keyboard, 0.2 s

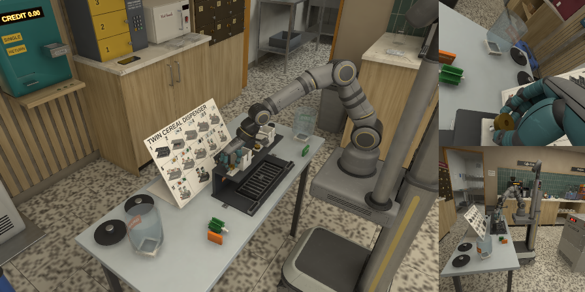R 37 712 890, 1 100 -2, -95 0 -31, 17, tips 12 23 104, 20 53 106, 5 53 105. Base. Camera 887, -1 57 82, 100 1 0

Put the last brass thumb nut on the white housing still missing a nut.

> x15
